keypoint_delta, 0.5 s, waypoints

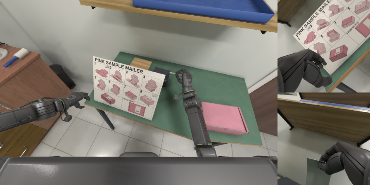R 234 477 456, -28 41 87, 18 -87 47, 0, tips 13 33 103, 18 42 104, 3 43 105, -10 49 101, -23 47 91. L -299 533 284, 7 98 18, -42 19 -89, 34, tips 13 -16 104, 18 -63 105, 3 -63 105, -10 -63 102, -23 -65 92. Base. Head 0 56. Camera 1438, 0 83 56, 100 0 0

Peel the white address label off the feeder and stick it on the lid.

R500500500498504498500496502t500506498i499494497m500498499r500500500l500500500 L499500500499501496503499504t500500500i500500500m500500500r500500500l500500500 B490464496
